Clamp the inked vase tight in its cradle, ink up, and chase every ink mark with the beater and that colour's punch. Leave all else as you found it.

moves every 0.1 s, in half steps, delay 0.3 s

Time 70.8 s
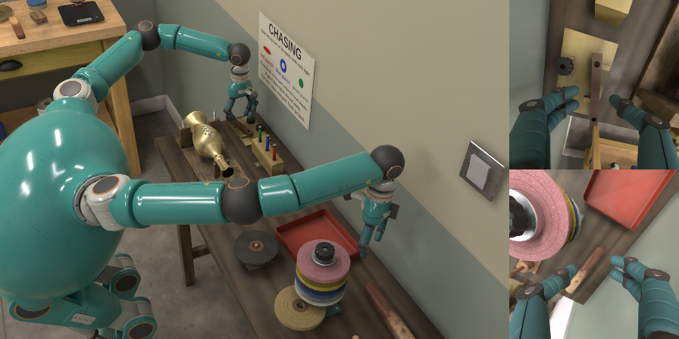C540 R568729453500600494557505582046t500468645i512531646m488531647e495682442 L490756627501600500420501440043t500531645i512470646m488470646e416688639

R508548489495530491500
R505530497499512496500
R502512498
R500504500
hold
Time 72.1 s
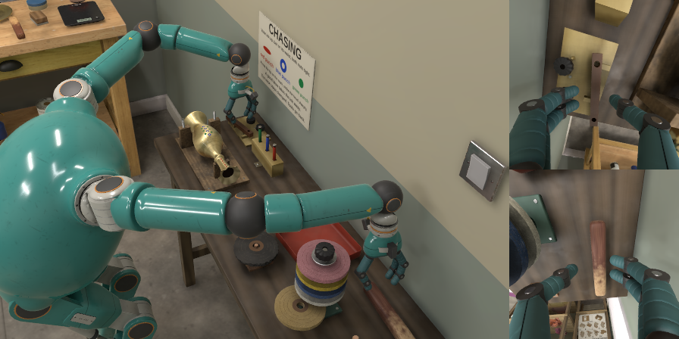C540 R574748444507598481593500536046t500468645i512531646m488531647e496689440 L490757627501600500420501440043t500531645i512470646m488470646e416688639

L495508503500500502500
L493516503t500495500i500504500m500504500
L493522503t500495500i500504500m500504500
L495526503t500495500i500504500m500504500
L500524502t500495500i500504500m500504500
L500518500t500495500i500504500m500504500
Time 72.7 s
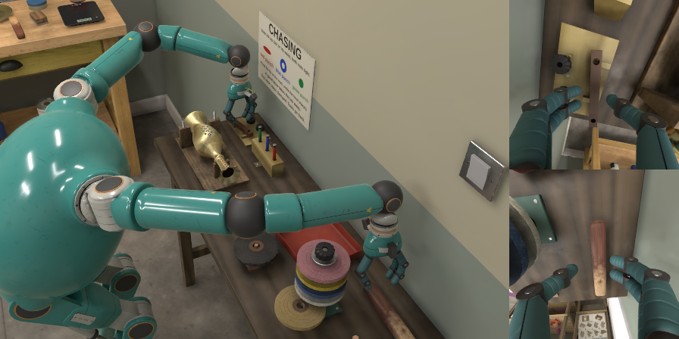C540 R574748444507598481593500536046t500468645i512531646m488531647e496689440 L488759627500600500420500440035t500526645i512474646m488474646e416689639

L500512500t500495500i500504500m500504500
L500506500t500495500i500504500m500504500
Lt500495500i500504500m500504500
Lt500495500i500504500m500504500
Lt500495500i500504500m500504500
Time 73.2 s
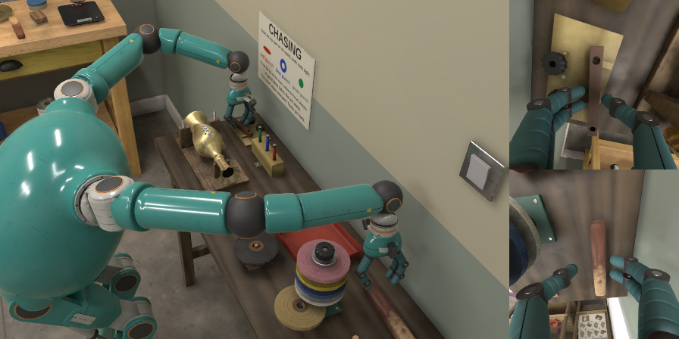C540 R574748444507598481593500536046t500468645i512531646m488531647e496689440 L488764628500600500420500440022t500518645i512480646m488480646e416691640

Lt500495500i500504500m500504500
Lt500497499i500502500m500502500
Lt500490495i500507497m500507497
Lt500484492i500512495m500512495
Lt500482491i500514494m500514494
Lt500482491i500515494m500515494
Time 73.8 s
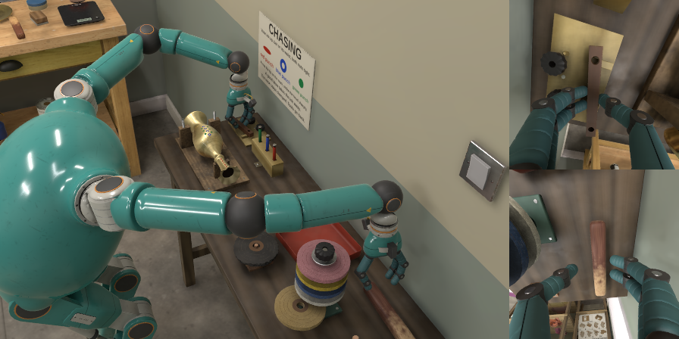C540 R574748444507598481593500536046t500468645i512531646m488531647e496689440 L488764628500600500420500440013t500513646i512483647m488483647e416691640

L500498500
L500490500
L500476500500498500500
L494454497500490500500
L485430494500478500500e484460499
L472410485500462500500
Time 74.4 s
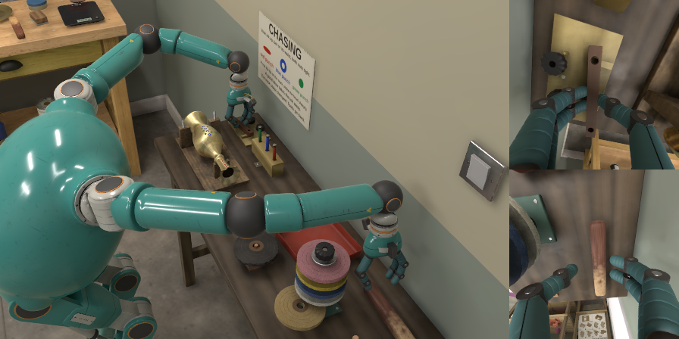C540 R574748444507598481593500536046t500468645i512531646m488531647e496689440 L488763628500600500420500440011t500512645i512484646m488484646e416691640

L456402481500450502500
L443406475500440502500
L434414471500432502500
L423432463500422502500
L417452460500414500500e436468510
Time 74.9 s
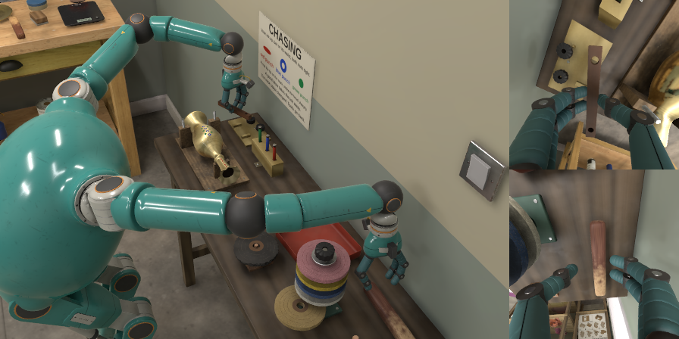C540 R574748444507598481593500536046t500468645i512531646m488531647e496689440 L482744625500600500439500421011t500512645i512484646m488484646e410681641

L417488462500412500500e440480511
L425518466500414502500e445494513
L445532475498434502500e464502510
L470530485498458502500
L487518494500478502500
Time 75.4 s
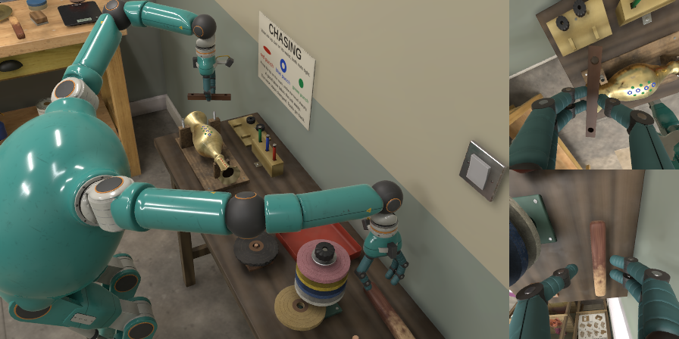C540 R574748444507598481593500536046t500468645i512531646m488531647e496689440 L462729615501600500507500400011t500512645i512484646m488484646e393672644

hold
L500500500
hold
hold
L506504489
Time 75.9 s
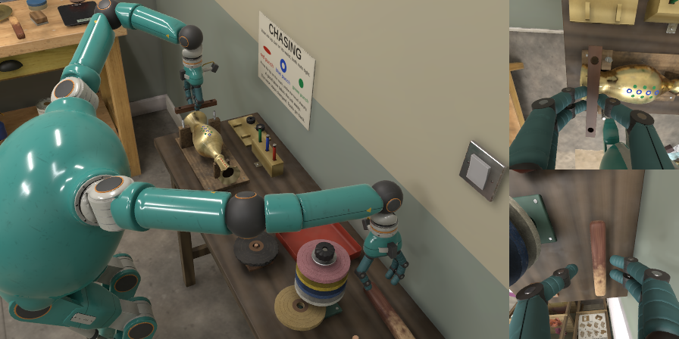C540 R574748444507598481593500536046t500468645i512531646m488531647e496689440 L454735611499600500541500409011t500512645i512484646m488484646e388673645

L509506479
L512508476
L510506477
L506504487
hold
L500500500500498500500
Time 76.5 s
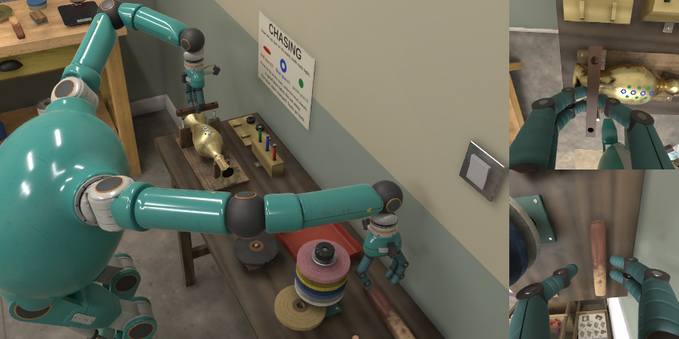C540 R574748444507598481593500536046t500468645i512531646m488531647e496689440 L456736608499600500541500409011t500512645i512484646m488484646e391673645

hold
hold
hold
L500502500
L500504500
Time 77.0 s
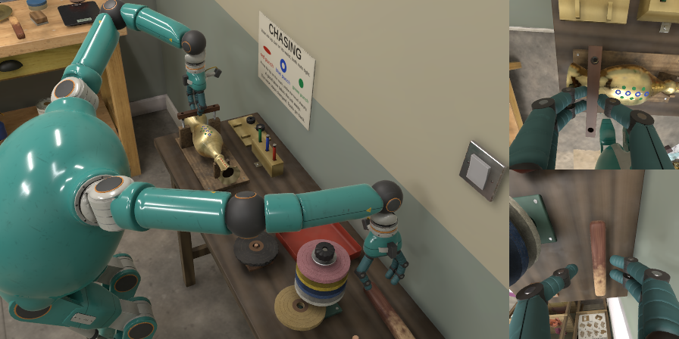C540 R574748444507598481593500536046t500468645i512531646m488531647e496689440 L456736606499600500542500409011t500512645i512484646m488484646e393672644

L500508500
L500510500
L500512500
L500512500
L500510500
L500510500
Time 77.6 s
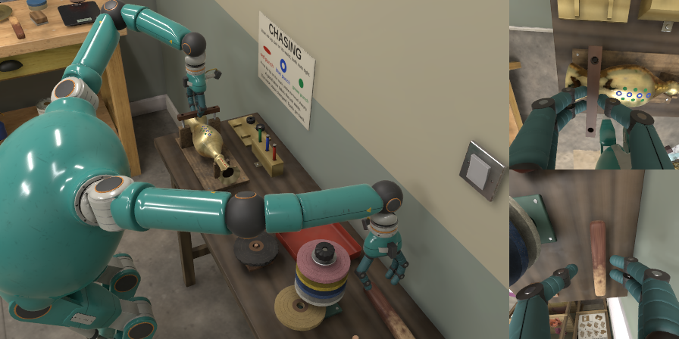C540 R574748444507598481593500536046t500468645i512531646m488531647e496689440 L456738606499600500542500409011t500512645i512484646m488484646e393673644

L500512500
L500512500
L500512500
L500512500
L500510500
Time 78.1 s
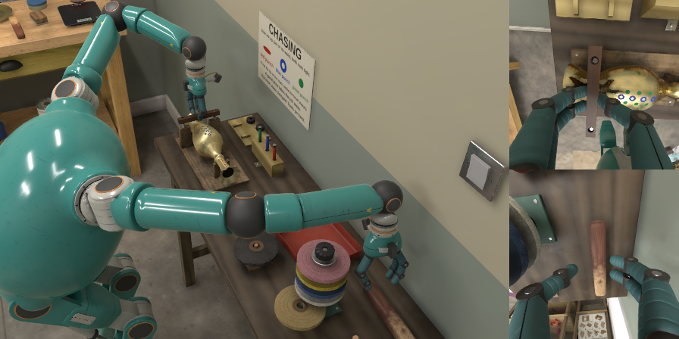C540 R574748444507598481593500536046t500468645i512531646m488531647e496689440 L456741606499600500542500409011t500512645i512484646m488484646e393674645

L500510500
L500512500
L500512500t500483492
L500512500
L500500500
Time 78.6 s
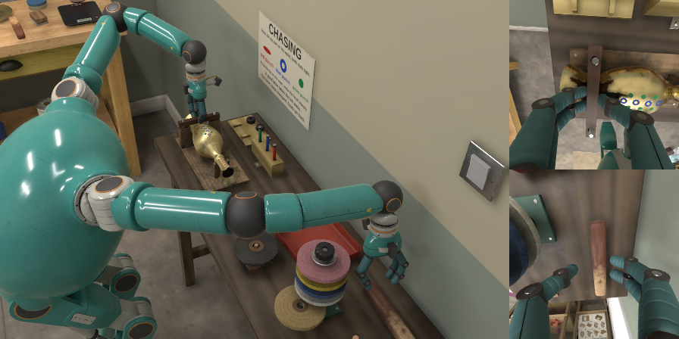C540 R574748444507598481593500536046t500468645i512531646m488531647e496689440 L456744606499600500542500409011t500512645i512484646m488484646e394675645

hold
hold
hold
hold
hold
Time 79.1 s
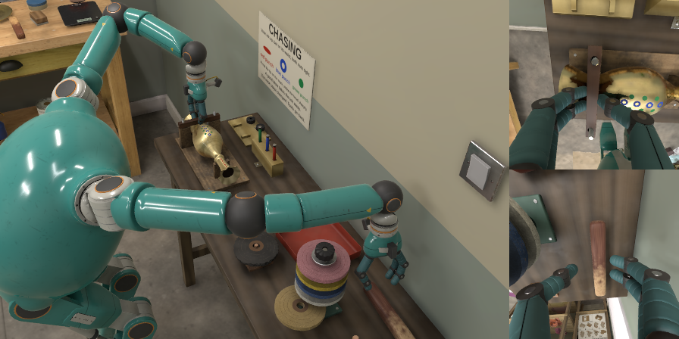C540 R574748444507598481593500536046t500468645i512531646m488531647e496689440 L456745606499600500542500409010t500512645i512484646m488484646e394676645

L500500502t500489495i500510496m500510496
L500498502500498500500t500497499i500502499m500502499
L500492500t500501500i500499500m500499500
L502480502500496500500t500502500i500497500m500497500
L509464508500482500500t500503500i500496500m500497500
L518452513500462500500t500506500i500495500m500495500
L533450524500438500500t500516499i500488500m500488500
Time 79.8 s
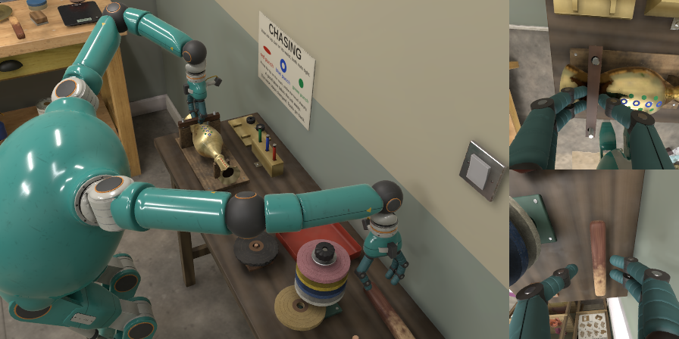C540 R574748444507598481593500536046t500468645i512531646m488531647e496689440 L456744606499600500543500410014t500513645i512483646m488483646e394675645

L543456533500416500500t500514500i500491500m500491500e517478484
L554470541500406500500
L561486546500404500500
L565506549500402500500
L569518552500402500500
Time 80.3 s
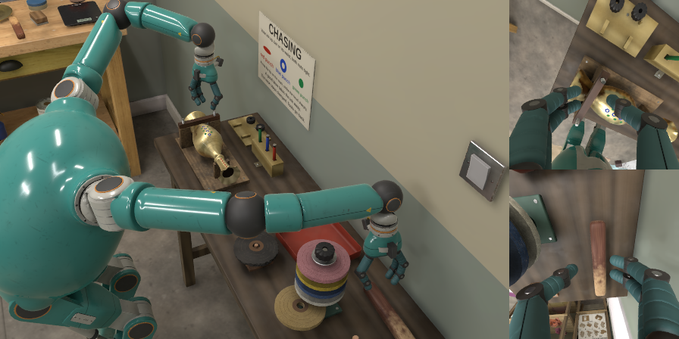C540 R574748444507598481593500536046t500468645i512531646m488531647e496689440 L464732613499600500583500444039t500528645i512472646m488473646e395672643

L569532552500402500500e550508480
L567546551500402500500e552512478
L565558549500404498500
L563570547500404498500
L556580541500406500500
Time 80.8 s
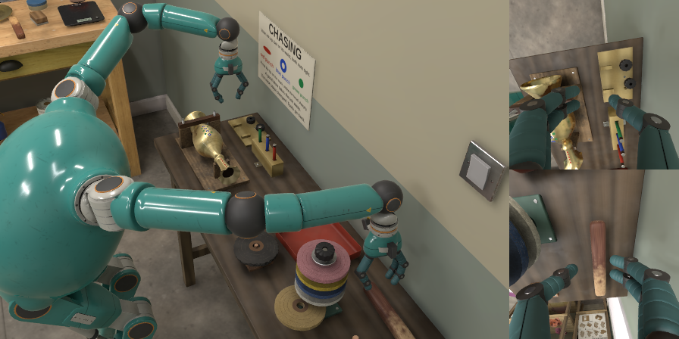C540 R574748444507598481593500536046t500468645i512531646m488531647e496689440 L482736626499600499595501531042t500530645i512471646m488472646e407672638

L547580534500414500500
L533564524500436500500
L518542513500458500500
L507520505502480498500
L502506502502494498500
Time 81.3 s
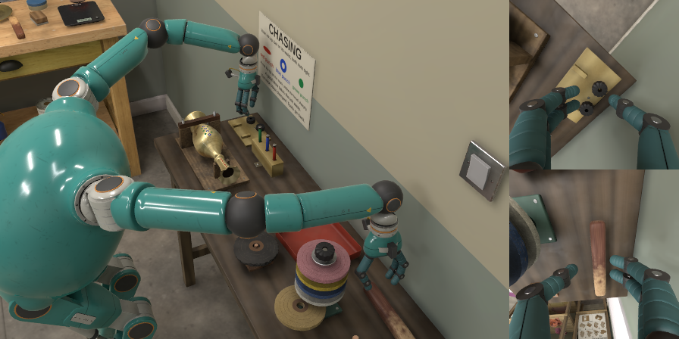C540 R574748444507598481593500536046t500468645i512531646m488531647e496689440 L497755637500600499540501592042t500530645i512471646m488472646e423682633

hold
hold
hold
L500506502500494500500
L500514502500488502500
L498524502500488502500
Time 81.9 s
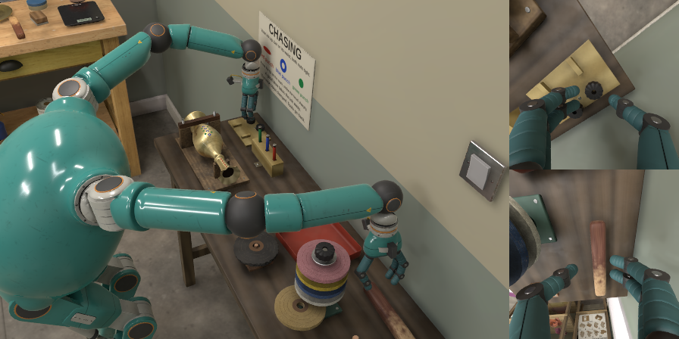C540 R574748444507598481593500536046t500468645i512531646m488531647e496689440 L498759639500600500527500596042t500530645i512471646m488472646e425686631

L500528502500492500500
L500524502500494500500
L500516500
hold
L500502500
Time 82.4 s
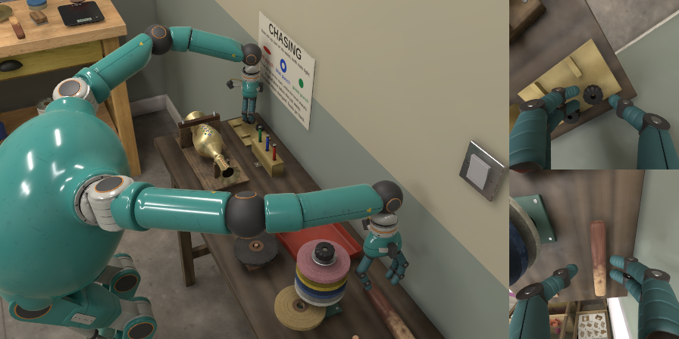C540 R574748444507598481593500536046t500468645i512531646m488531647e496689440 L498764639500600500520500598042t500530645i512471646m488472646e426688631

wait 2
Lt500496500i500504500m500504500
hold
Lt500496500i500504500m500504500
Lt500496500i500504500m500504500
Lt500496500i500504500m500504500
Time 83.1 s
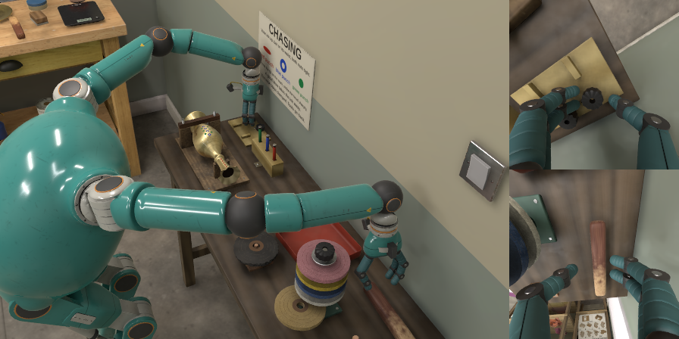C540 R574748444507598481593500536046t500468645i512531646m488531647e496689440 L498766639500600500519500598041t500529645i512472646m488472646e426689632

Lt500496500i500504500m500504500
Lt500496500i500504500m500504500
Lt500496500i500504500m500504500
Lt500501500i500504500m500499500
Lt500494498i500504499m500504499
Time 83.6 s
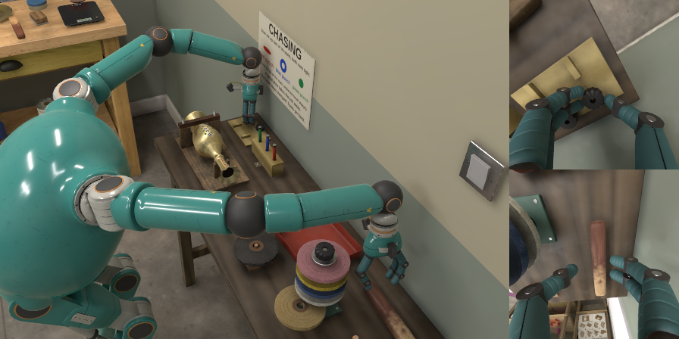C540 R574748444507598481593500536046t500468645i512531646m488531647e496689440 L498766639500600500519500598027t500523645i512478646m488478646e426689632

Lt500482493i500512496m500513496
Lt500471487i500520492m500522492
Lt500478491i500517494m500517494
Lt500478490i500518493m500519493
hold
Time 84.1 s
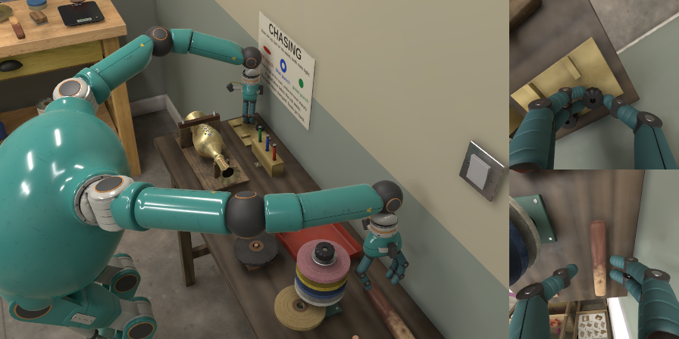C540 R574748444507598481593500536046t500468645i512531646m488531647e496689440 L498766639500600500519500598023t500520645i512480646m488480646e426689631

Lt500478490i500519493m500520493
Lt500477489m500520492
Lt500476489i500520492m500521492
hold
Lt500475488i500521491m500522491
hold
Lt500474487i500522491m500523491
hold
Lt500473487
Lt500472486i500523490m500524490
hold
L500494500t500471485i500524490m500525489
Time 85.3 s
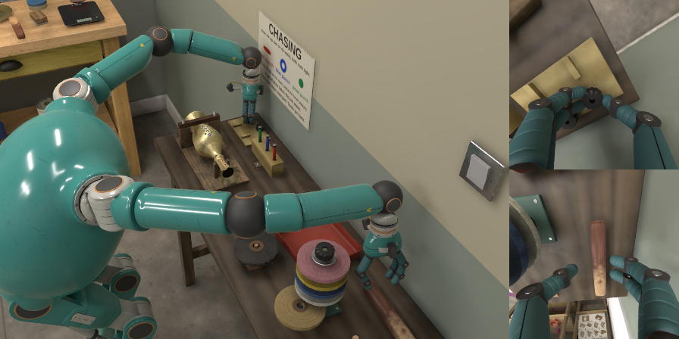C540 R574748444507598481593500536046t500468645i512531646m488531647e496689440 L498766639500600500519500598021t500519645i512481646m488480646e426689632

L498486500
L491472492500492500500
L480456485500476500500e477458504
L466442472500458500500
L450436459500440500500
L439436452500428502500
L435436449500422502500
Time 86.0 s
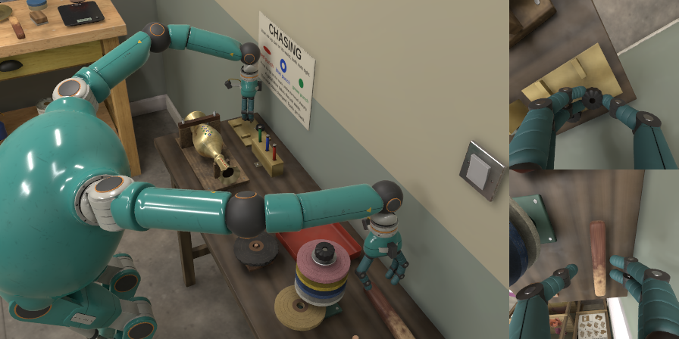C540 R574748444507598481593500536046t500468645i512531646m488531647e496689440 L496760638500600500511500599021t500519645i512481646m488480646e424684632

L435436449500422502500e441456513
L437440451498424502500
L450450459498438502500
L464466472500456502500
L480480485500474502500e483494503
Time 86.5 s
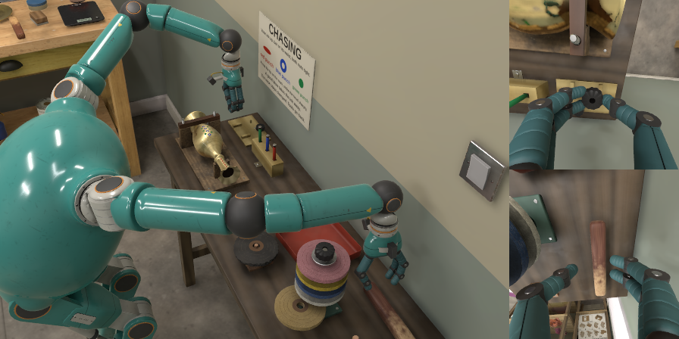C540 R574748444507598481593500536046t500468645i512531646m488531647e496689440 L481743625500600500449500586021t500519645i512481646m488480646e408668635

L493492495
hold
hold
hold
hold
